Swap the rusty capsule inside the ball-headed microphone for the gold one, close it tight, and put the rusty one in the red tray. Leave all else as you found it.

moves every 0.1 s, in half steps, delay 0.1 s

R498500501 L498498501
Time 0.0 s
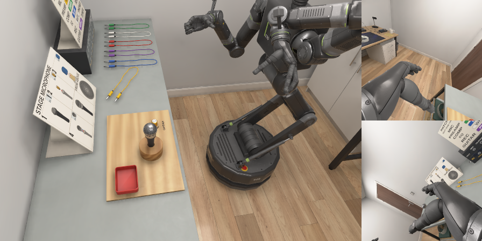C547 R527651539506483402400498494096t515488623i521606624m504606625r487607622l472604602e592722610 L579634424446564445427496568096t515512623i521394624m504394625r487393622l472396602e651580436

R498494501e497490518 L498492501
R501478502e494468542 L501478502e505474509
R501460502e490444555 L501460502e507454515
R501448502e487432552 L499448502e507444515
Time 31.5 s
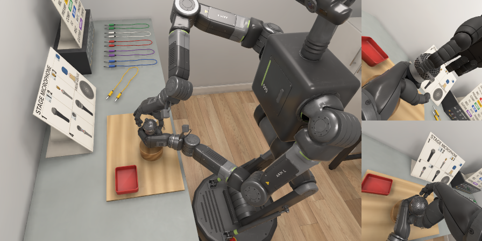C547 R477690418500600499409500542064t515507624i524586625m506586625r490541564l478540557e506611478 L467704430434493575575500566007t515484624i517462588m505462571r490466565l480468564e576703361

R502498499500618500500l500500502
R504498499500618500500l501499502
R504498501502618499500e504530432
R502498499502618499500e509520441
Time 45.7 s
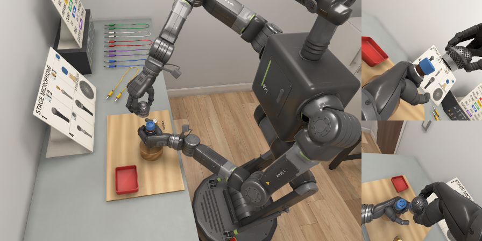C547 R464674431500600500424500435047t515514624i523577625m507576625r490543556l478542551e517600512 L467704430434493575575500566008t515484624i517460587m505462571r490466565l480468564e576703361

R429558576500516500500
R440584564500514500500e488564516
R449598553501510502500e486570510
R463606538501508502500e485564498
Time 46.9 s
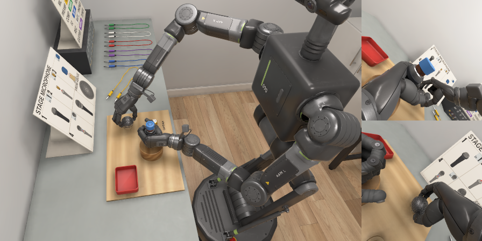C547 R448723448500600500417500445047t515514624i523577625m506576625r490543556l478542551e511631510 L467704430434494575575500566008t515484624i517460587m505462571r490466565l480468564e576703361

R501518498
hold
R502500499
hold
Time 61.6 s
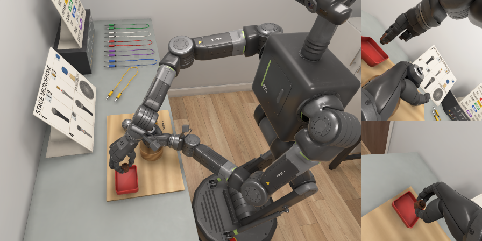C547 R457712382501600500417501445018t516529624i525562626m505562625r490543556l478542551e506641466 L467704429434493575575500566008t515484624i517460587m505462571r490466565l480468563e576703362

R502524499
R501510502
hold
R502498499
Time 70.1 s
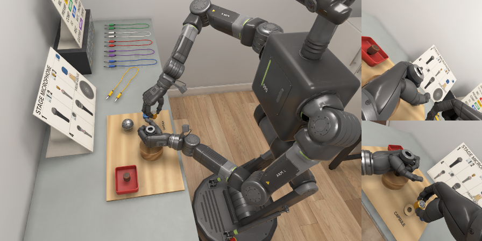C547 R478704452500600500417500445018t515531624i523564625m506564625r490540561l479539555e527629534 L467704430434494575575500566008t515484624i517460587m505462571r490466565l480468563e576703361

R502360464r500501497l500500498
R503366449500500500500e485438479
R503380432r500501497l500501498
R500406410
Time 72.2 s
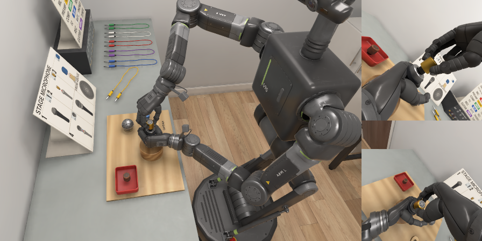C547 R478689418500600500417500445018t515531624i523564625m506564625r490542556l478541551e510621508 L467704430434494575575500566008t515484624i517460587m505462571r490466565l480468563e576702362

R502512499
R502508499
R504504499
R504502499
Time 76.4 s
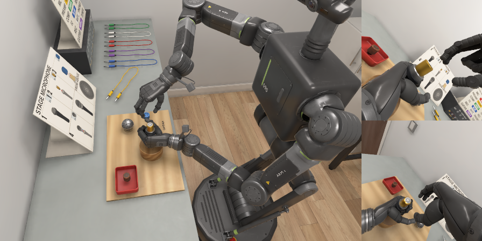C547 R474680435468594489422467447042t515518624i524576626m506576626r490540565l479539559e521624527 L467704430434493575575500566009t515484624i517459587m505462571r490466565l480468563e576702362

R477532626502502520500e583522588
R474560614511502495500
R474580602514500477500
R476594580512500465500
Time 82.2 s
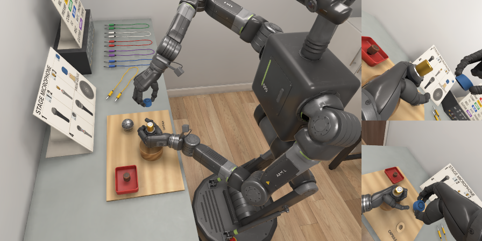C547 R475677429500600500416500445026t515525624i524565625m506565625r490543556l478542551e517607515 L467704430434493575575500566009t515484624i517459587m505462571r490466565l480468563e576703361

R518526421
R513530454
R508522479
hold
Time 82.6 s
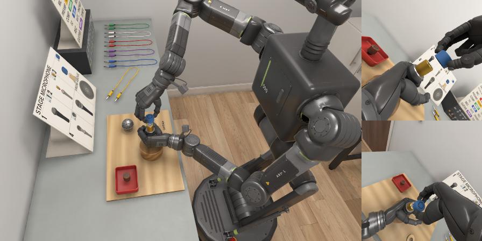C547 R478682418500600500416501445026t515525624i524565625m506565625r490543556l478542551e511610506 L467704430434493575575500566009t515484624i517459587m505462571r490466565l480468563e576703362

R502502499
hold
hold
hold
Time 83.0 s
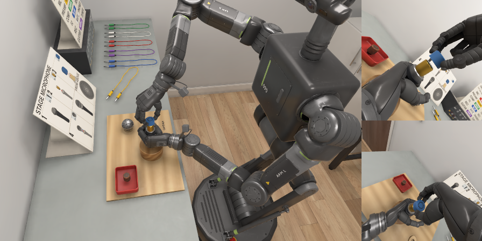C547 R478683418500600500416500445026t515525624i524565625m506565625r490543556l478542551e511610506 L467704430434493575575500566009t515484624i517459587m505462571r490466565l480468563e576703362

Rt502515496
R501500498
R501504498
R501508498
R501510498
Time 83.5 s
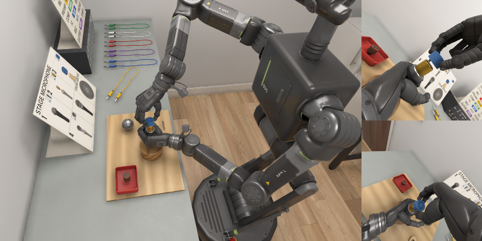C547 R477684418500600500416500445026t516525624i524565625m506566625r490543556l478542551e511611505 L467704430434493575575500566009t515484624i517459587m505462571r490466565l480468563e576703362

R501508498
R504508499
R504508499
R504510499
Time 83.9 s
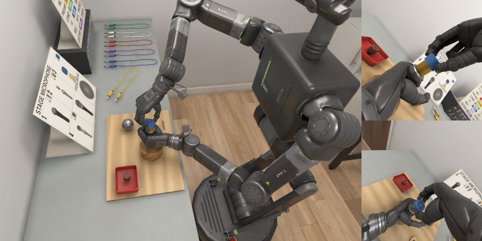C547 R477686418500600500416500445026t516525624i524565625m506566625r490543556l478542551e511612505 L467704430434493575575500566009t515484624i517459587m505462571r490466565l480468563e576703362

R502510499
R504510499
R503510497
R503510497
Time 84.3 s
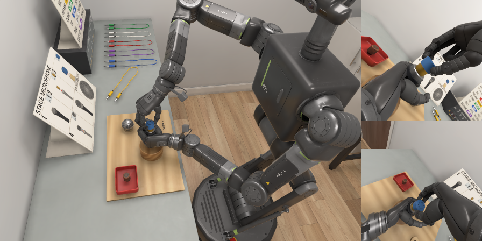C547 R477689418500600500416500445026t516525624i524565625m506566625r490543556l478542551e510613505 L467704430434493575575500566009t515484624i517459587m505462571r490466565l480468563e576703362

R502508499
R502508499
hold
R504496499 L502496499500500500500
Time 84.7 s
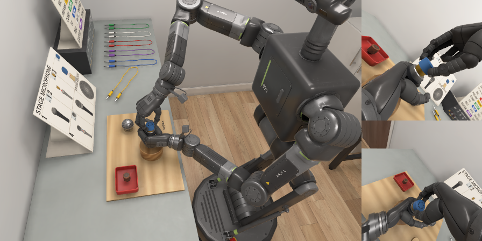C547 R477690417500600500416500445026t516525624i524565625m506565625r490543556l478542551e510614505 L467704430434493575575500566009t515484624i517459588m505462571r490466565l480468563e576703362

hold
R502498499
hold
hold
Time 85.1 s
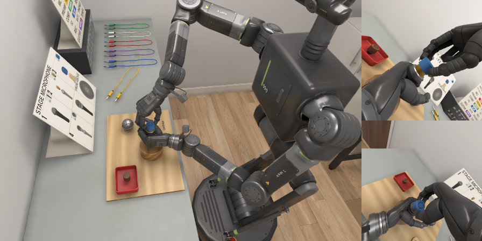C547 R477689417500600500416500445026t516525624i524565625m506565625r490543556l478542551e510614505 L467704430434493575575500566009t515484624i517459588m505462571r490466565l480468563e576703362

hold
R502498499t501511498i499494499m500494498
R504496499500498500500t500504499i499498499m500498499
Rt500499500i500501500m500501500
R504496499t500499500
Rt500499500i500502500m500502500
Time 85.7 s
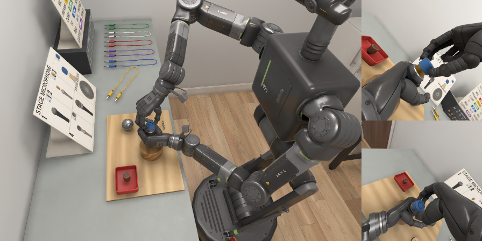C547 R477689418500600500417500445029t516523624i524566625m506567625r490543556l478542551e510614505 L467704430434493575575500566009t515484624i517459588m505462571r490466565l480468563e576703362

R501494498500502500500t500498500i500502500m500502500
R501488498t500495500i500507500m500506500r500500501l500500501
R500476500499500504500t500490500i500512500m500512500r500499502l500499504
R497456509494500514500t500485500i500516500m500517500r500498506l500499503
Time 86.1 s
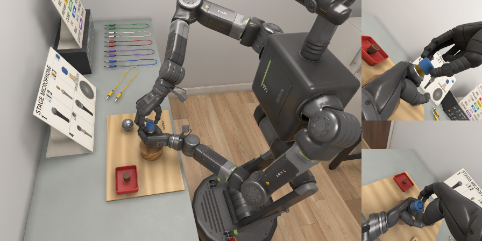C547 R477687418500600500416500445040t516518624i524573625m506573626r490542557l478541552e510613505 L467704430434493575575500566009t515484624i517459588m505462571r490466565l480468563e576703362

R486440523487500527500t499488500i499513500m500514500r500499504l501498505
R468440545481500541500t499494500l501500503 L504498499
R452454563482500549500r500500502l500500503
R438484577489500541500i500501500l500500502
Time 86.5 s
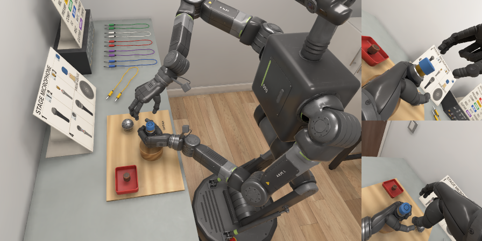C547 R470677425475596489420473447064t515507624i523586625m506586626r490541562l478540556e517615518 L467704430434493575575500566009t515484624i517459588m505462571r490466565l480468563e576703362

R427514583497500524500r500500502
R425548575506500498500r500500502l501500501e515510523
R432570565513500479500r500500502l501500501
R442584551515502466500r500500502
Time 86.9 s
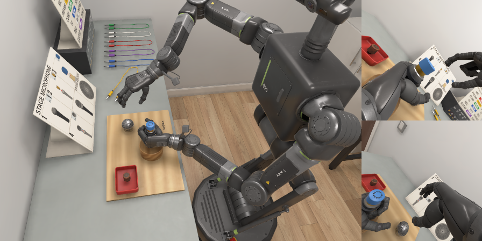C547 R455685441472596491421472446064t515507624i524586625m506586626r490541564l478540558e520618525 L467704430434493575575500566009t515484624i517459588m505462571r490466565l480468563e576703361

R455588539514502462500e473498460
R468584526509500468500l500499501e475524466
R482578516505500475500r500499501e479540473
R492564509504500484500e482532474
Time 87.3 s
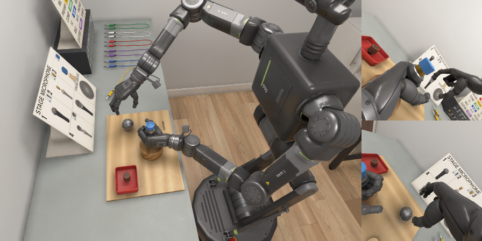C547 R448702447494600498417494445064t515507624i524586625m506586626r490541565l478539559e515621517 L467704430434493575575500566009t515484624i517459588m505462571r490466565l480468563e576703361

R497554503503500489500
R500536500502500493500
R502524499
hold
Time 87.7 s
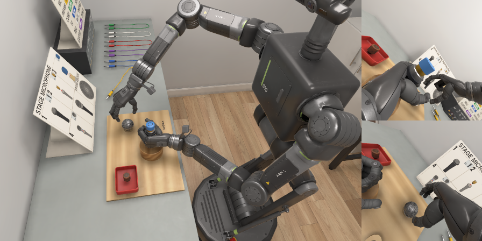C547 R448711448500600500417500445064t515507624i524586625m506586626r490540566l478539560e513625514 L467704430434493575575500566009t515484624i517459588m505462571r490466565l480468563e576703361

hold
R502496499
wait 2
R502502499
R502510499
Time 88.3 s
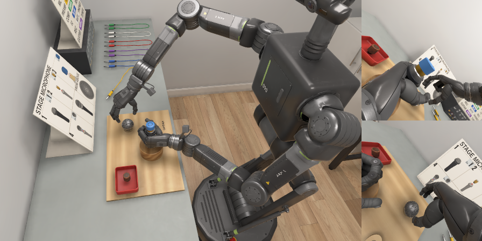C547 R448712448500600500417500445064t515507624i524586625m506586626r490540566l478539560e513625514 L467704430434493575575500566009t515484624i517459588m505462571r490466565l480468563e576703361

R504520499
R504526499
R504534501
R504536501
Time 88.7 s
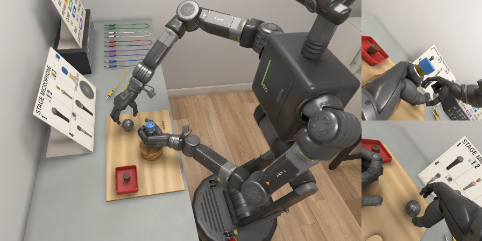C547 R448716448500600500417500445064t515507624i524586625m506586626r490540566l478539560e512628513 L467704430434493575575500566009t515484624i517459588m505462571r490466565l480468563e576703361

R504536499
R501530498
R501524498
R502514499
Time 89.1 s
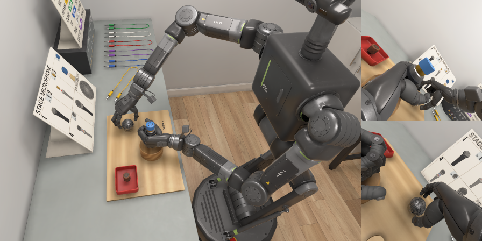C547 R448724448500600500417500445064t515507624i524586625m506586626r490540566l478539560e512633511 L467704430434493575575500566009t515484624i517459588m505462571r490466565l480468563e576703361

R504506499
hold
hold
hold
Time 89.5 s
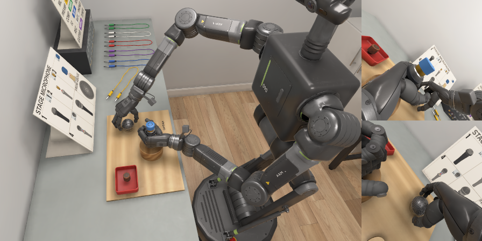C547 R448725448500600500417500445064t515507624i524586625m506586626r490540566l478539560e512634511 L467704430434493575575500566009t515484624i517459588m505462571r490466565l480468563e576703361

Rt500506500i500495500m500495500
hold
Ri500495500m500495500
Rt500504500i500495500m500495500
Rt500504500i500495500m500495500
Rt500504500i500495500m500494500
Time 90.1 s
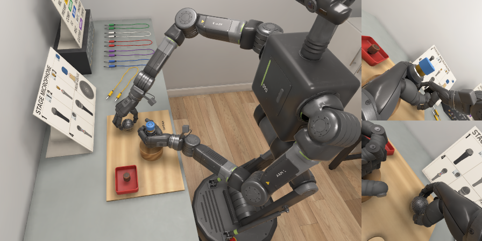C547 R448725448500600500417500445052t515513624i524580625m506580626r490540566l478539560e512634511 L467704430434493575575500566009t515484624i517459588m505462571r490466565l480468563e576703361

Rt500501500i500499500m500499500
Rt501509499i500497499m500497498r500501499l501500499
Rt501518498i499493499m500493498r500500497l501500497
R502494499t502523496i499490498m500490497
